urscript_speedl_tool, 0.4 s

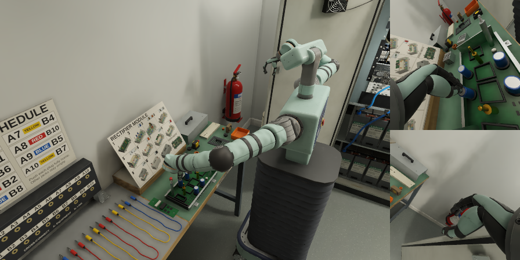R 454 624 1521, 0 100 0, -74 0 67, 39, tips 13 14 105, 20 64 106, 5 65 105. L -112 921 912, 1 100 -3, -4 -3 -100, 0, tips 14 -38 104, 20 -44 105, 6 -40 105. Base. Camera 995, -2 57 82, 100 4 0

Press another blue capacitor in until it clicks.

speedl(in_tool([-0.002, -0.004, 0.000, 0.00, 0.00, 0.00]), a=5) # right
rq_move(133) # right
set_thumb([0.000, 0.000, 0.000]) # right
set_index([0.000, 0.000, 0.000]) # right
set_middle([0.000, 0.000, 0.000]) # right
speedl(in_tool([0.003, -0.003, 0.032, 0.00, 0.00, 0.00]), a=5) # left
rq_move(254) # left
set_thumb([-0.001, 0.023, 0.008]) # left
set_index([0.004, -0.009, 0.006]) # left
set_middle([0.000, -0.011, 0.007]) # left
set_base([0.000, 0.000, 0.000])
